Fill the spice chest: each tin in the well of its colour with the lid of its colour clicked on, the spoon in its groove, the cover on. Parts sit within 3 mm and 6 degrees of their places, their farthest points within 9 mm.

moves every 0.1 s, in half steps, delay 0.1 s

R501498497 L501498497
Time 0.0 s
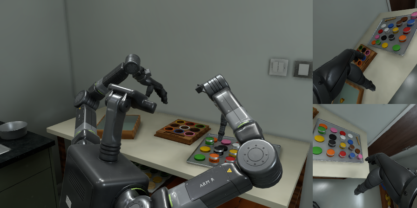C517 R567604489500600500584500555096t515488623i521606624m504606625r487607622l472604602e562586404 L496598569500600500416500445096t515512623i521394624m504394625r487393622l472396602e414595571

R501500497
Re501498497 L501500497e497496499
Re499492496 Le492490498
R499500496e497486492 Le486484497
Re496482491 Le484480499
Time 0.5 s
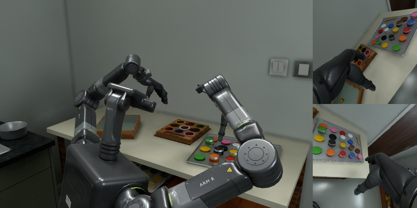C517 R567604489500600500584501555096t515488623i521606624m504606625r487607622l472604602e562586404 L496598569500600500416500445096t515512623i521394624m504394625r487393622l472396602e413595571

R501502497e496478491 Le483476497
Re496474491 Le481472496
Re495474489 Le479470495
R499500498e496474491 Le481470496
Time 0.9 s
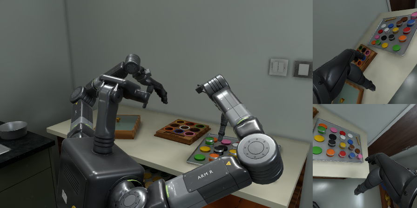C517 R567604489500600500584500554096t515488623i521606624m504606625r487607622l472604602e561581402 L496598569500600500416500445096t515512623i521394624m504394625r487393622l472396602e410590570

Re496472491 Le479468495
Re493468490 Le479464495
Re493470490 Le481464493
R499498496e494474492 Le485470496
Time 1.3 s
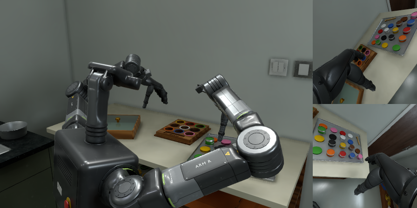C517 R567604489500600500584500555096t515488623i521606624m504606625r487607622l472604602e560575400 L496598569500600500416500445096t515512623i521394624m504394625r487393622l472396602e406583569

Re496478493 L499496498e488474496
R501496497e497482495 Le491478497
Re498488497 Le493484497
R498496497e499490498 L499496496e494490499
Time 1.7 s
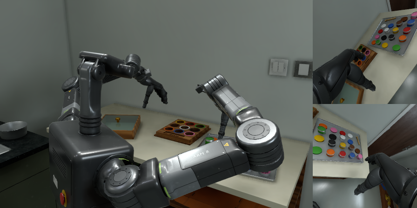C517 R567604489500600500584501555096t515488623i521606624m504606625r487607622l472604602e559571398 L496598569500600500416500445096t515512623i521394624m504394625r487393622l472396602e403578568

hold
hold
hold
hold
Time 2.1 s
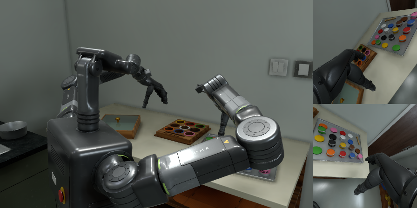C517 R567604489500600500584501555096t515488623i521606624m504606625r487607622l472604602e559570398 L496598569500600500416500445096t515512623i521394624m504394625r487393622l472396602e402577568

hold
hold
Li501500500r500508501l500501501
Li502500500m501500500r500538496l502520507
Lm502500500r502563471l505552499
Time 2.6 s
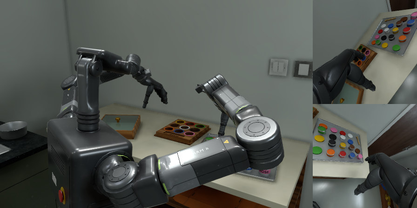C517 R567604489500600500584501555096t515488623i521606624m504606625r487607622l472604602e559570398 L496598569500600500416500445096t515512623i522394624m504394625r487398622l472397603e402577568

Li502500500r502555450l507563471
Lr502528451l505543452
Lr501506472
Ll501500484
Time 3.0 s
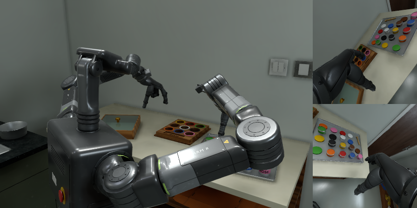C517 R567604489500600500584501555096t515488623i521606624m504606625r487607622l472604602e559569398 L496598569500600500416500445096t515512623i524395624m506394625r489460572l479463570e402577568

Lr500499497l501500498
Lr500500498l501500498 B503499498
Ll500499497 B513498491
Lr500500499 B526495481
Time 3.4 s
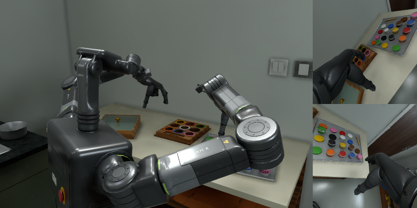C517 R567603489500600500584500554096t515488623i521606624m504606625r487607622l472604602e559569398 L497597569500600500416500446096t515512623i524395624m506394625r490460567l479462562e403577568

B539492471
B547490465
B551490463
B552490463
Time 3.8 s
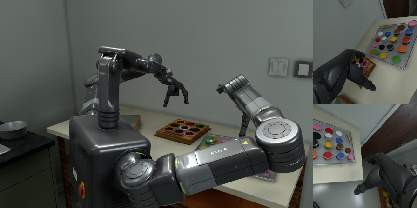C517 R589604484499600500589501546096t515488623i521606624m504606625r487607622l472604602e570570395 L526598570500600500411500453096t515512623i524395624m506394625r490460566l479461560e428576576

B547490466
B539492471
B528494479
B514497489
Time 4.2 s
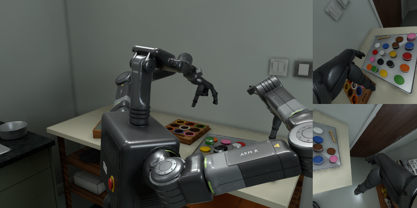C517 R611604477499600500593501538096t515488623i521606624m504606625r487607622l472604602e584569389 L557598568500600500407500462096t515512623i524395624m506394625r490460566l479461560e461577585

hold
hold
hold
hold
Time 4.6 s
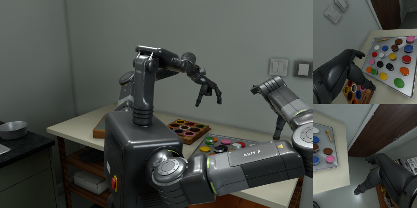C517 R611603475500600500593500537096t515488623i521606624m504606625r487607622l472604602e586569387 L558597567501600500407500463096t515512623i524395624m506394625r490460566l479461560e467577585

hold
hold
hold
hold
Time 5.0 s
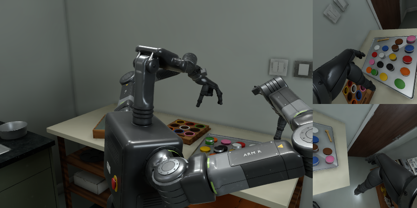C517 R613604476499600500593501537096t515488623i521606624m504606625r487607622l472604602e586570388 L560598568500600500407500463096t515512623i524395624m506394625r490460566l479461560e467577585

hold
hold
hold
E510510
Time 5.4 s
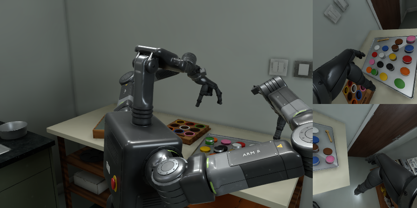C517 R613604476500600500593500537096t515488623i521606624m504606625r487607622l472604602e586569388 L559597568500600500407500463096t515512623i524395624m506394625r490460566l479461560e467577585

E535535
E564564
E582582
E578578
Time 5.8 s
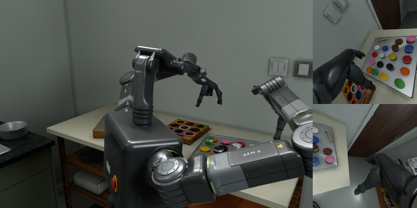C517 R613604476500600500593501537096t515488623i521606624m504606625r487607622l472604602e586569388 L559598567500600500407500463096t515512623i524395624m506394625r490460566l479461560e467577585

E553553
hold
hold
hold
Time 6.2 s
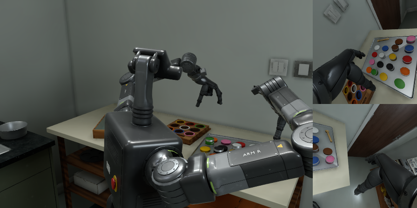C517 R613604476500600500593501537096t515488623i521606624m504606625r487607622l472604602e586569388 L559598568500600500407500463096t515512623i524395624m506394625r490460566l479461560e467577585

hold
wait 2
R493498488500496500500 L509504490t500497501i500506501m500503500
R485498474500492500500 L525512481t500492501i500511501m500508500
R473498453500486500500 L550528464t500488501i500514501m500512500
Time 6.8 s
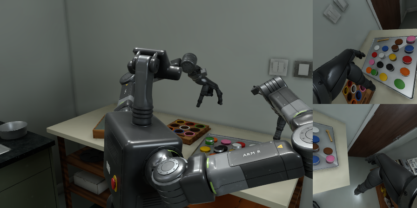C517 R612604475500600499592501538096t515488623i521606624m504606625r487607622l472604602e586570387 L560598567500600500407500463096t515511623i524398625m506395625r490460566l479461560e468576585

R464498430502478499500 L570540451t500489501i500512500m500512500
R453498414502472499500 L584550441t500488500i500511500m500512500
R447498405500468500500 L591554438t500489500i500504500m500511500e592482481
R447498410500470500500 L591554438500498500500t500496500i500504500m500505500e596484475
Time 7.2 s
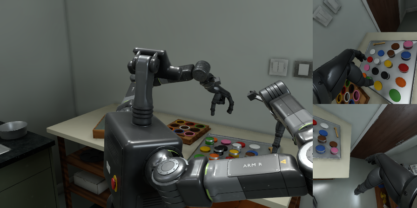C517 R605604461500600500586500552096t515488623i521606624m504606625r487607622l472604602e583573373 L574607558499600500407499463069t515496625i524414626m506410625r490460566l479461560e480574584

R453498420500474500500 L592556440t500496500m500504500e600490469
R464498441500480500500 L592556440t500497500l500500499e602500464
R478498464498488501500 L594556439501498497500t500486499i499506500m500506499r500500498l500500498e601504457
R489498483499494503500 L592554440t500498500i500501500m501501500r501500500l500501500e597508453
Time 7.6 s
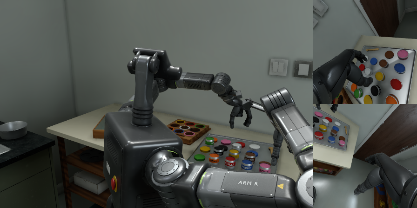C517 R597604447501600500576499565096t515488623i521606624m504606625r487607622l472604602e575578356 L593618545499600500407499463059t515490625i524416626m506416625r490460566l478461560e500571578

L592556440e595514447
R497498499 L587560444r500500501l501500501
R498498501500500500500 L578564448t500503500m500499500
L554562464i500499500
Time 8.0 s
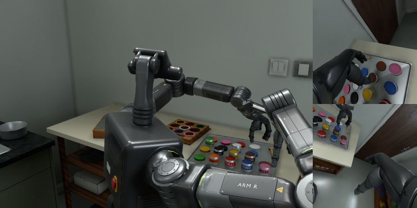C517 R596604446500600500575500566096t515488623i521606624m504606625r487607622l472604602e574579354 L611630534499600500408499462056t515489625i524417626m507417625r490460566l479461560e519574568

L531558480
L510544493
L500528500
L496514502
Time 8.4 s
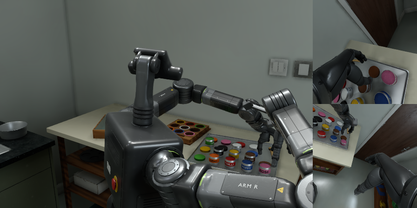C517 R596604446500600500575500566096t515488623i521606624m504606625r487607622l472604602e574579354 L617641530500600500408500462058t515490625i524417626m507416625r490460566l479461560e527581562

L496508502
hold
L498500501
hold
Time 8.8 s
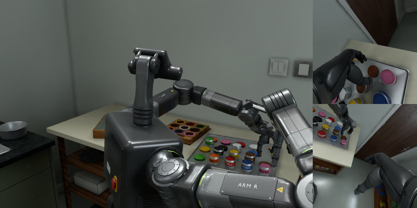C517 R596604446500600500575500566096t515488623i521606624m504606625r487607622l472604602e574579354 L617643530500600500408500462058t515490625i524417626m507416625r490460566l479461560e528582562

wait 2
R496496500
R496494500 L496496502
Le497490499
R496496502
hold
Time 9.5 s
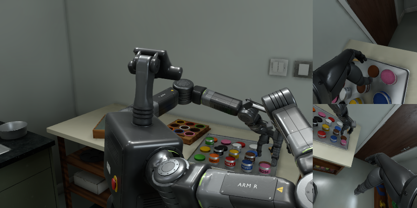C517 R596603446500600500575500566096t515488623i521606624m504606625r487607622l472604602e574579354 L617643530500600500408500462058t515490625i524417626m507416625r490460566l479461560e527582562

hold
hold
L496512502
L496530502
L496552502
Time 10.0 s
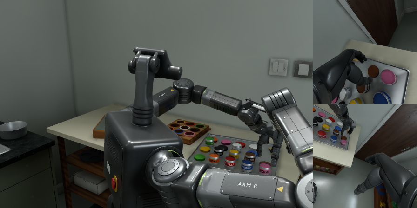C517 R596603446500600500575500566096t515488623i521606624m504606625r487607622l472604602e574579354 L617643530500600500408500462058t515490625i524417626m507416625r490460566l479461560e527581562

L498562501
L498552501
L498532501t500497500i500503500m500503500
L498514501t500492500i500508500m500508500
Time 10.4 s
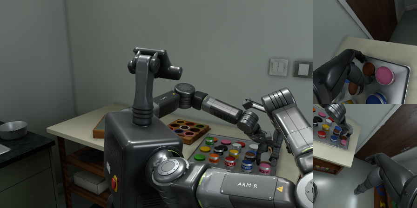C517 R596604446500600500575500566096t515488623i521606624m504606625r487607622l472604602e574579354 L617654530500600500408500462058t515490625i524417626m507416625r490460566l479461560e529587562

Lt500488500i500512500m500512500
Lt500499500i500501500m500501500
Lt500496499i500500499m500500499r500500499l500500499
Lt501490498i499501499m500502498r500500497l500500497
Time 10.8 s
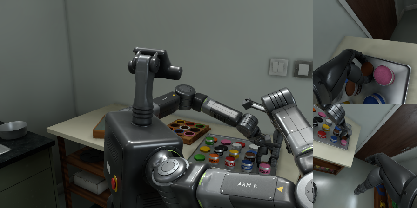C517 R596603446500600500575500566096t515488623i521606624m504606625r487607622l472604602e574579354 L617656530500600500408500462047t515485625i524424626m507423626r490460566l479461560e529588562

Lt501488498i499504499m500505499
Lt501490499i499505500r500500497
Lt500490499i500507500m500507499r500500497l501499497
hold
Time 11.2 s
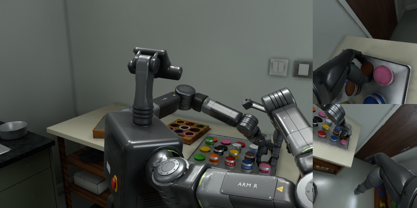C517 R596603446500600500575500566096t515488623i521606624m504606625r487607622l472604602e574579354 L617656530500600500408500462046t515483624i523422625m507421625r490460563l479461557e529588562

L498492501r500500497
L498478501t500489499r500500497l500500498
L496454502e497474499
L494424502i499505499r500499497l500500498e490460502
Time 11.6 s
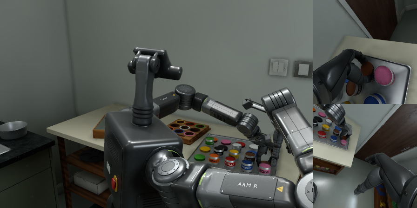C517 R596603446500600500575500566096t515488623i521606624m504606625r487607622l472604602e574579354 L617655530500600500408500462046t515484624i524423626m507422625r490460560l479460554e529588562

L479416511e477454512
L452428529
L435456542t501488498r499499499l500499499
L437482542
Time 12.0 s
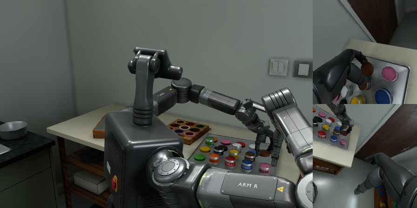C517 R596603446500600500575500566096t515488623i521606624m504606625r487607622l472604602e574578354 L615642531500600500408500462046t515484625i524423625m507423625r490459557l479460552e524580565

L453500533
L469508520r500498499l500499499
L483510511
L491508504
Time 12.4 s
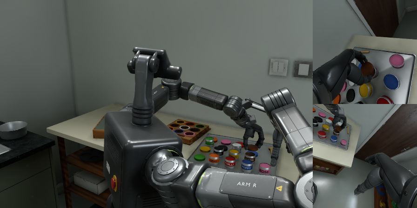C517 R595603446500600500575500566096t515488623i521606624m504606625r487607622l472604602e574579354 L604640539500600500408500462046t515484624i524423625m507422625r490458556l478459551e514579573

hold
hold
L498500501
hold
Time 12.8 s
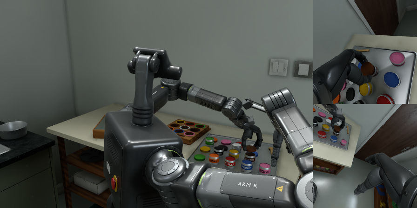C517 R596603446500600500575500566096t515488623i521606624m504606625r487607622l472604602e574579354 L603641540500600500408500462046t515484624i524423625m507422625r490457556l478458551e514580573

hold
hold
L499510498
L499522498
